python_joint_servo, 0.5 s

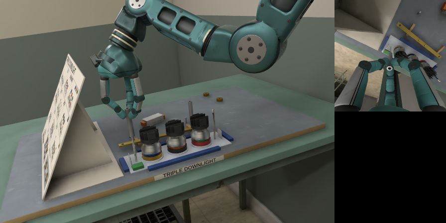R joints -48 25 92 31 -89 136, 350 386 977, -1 2 -100, 16 -99 -2, 7, tips 0 -11 152, 9 5 151, -12 7 152. Torso joints 780. Base. Camera -315 391 1219, 92 -14 -36, -19 -97 -11
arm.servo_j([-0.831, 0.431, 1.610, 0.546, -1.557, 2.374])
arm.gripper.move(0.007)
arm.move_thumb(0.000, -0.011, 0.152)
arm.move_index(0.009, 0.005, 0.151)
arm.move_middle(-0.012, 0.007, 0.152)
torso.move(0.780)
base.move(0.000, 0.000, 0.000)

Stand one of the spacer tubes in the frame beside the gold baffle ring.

arm.servo_j([-0.830, 0.398, 1.508, 0.552, -1.442, 2.302])
arm.gripper.move(0.000)
arm.move_thumb(0.000, -0.001, 0.146)
arm.move_index(-0.001, -0.001, 0.146)
arm.move_middle(0.001, -0.003, 0.144)
